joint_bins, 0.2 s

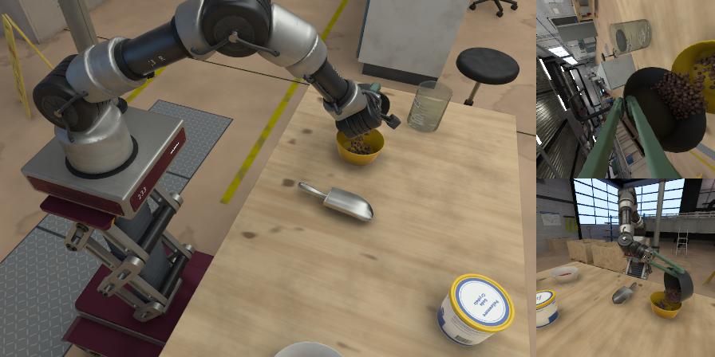R joints -7 55 14 87 -96 -53 -44, 626 404 209, 7 93 -35, -11 -34 -93, 2. Torso joints 325. Camera 623 -498 811, -21 63 -75, 95 32 0

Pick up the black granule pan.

138 133 138 131 136 127 123 0 128
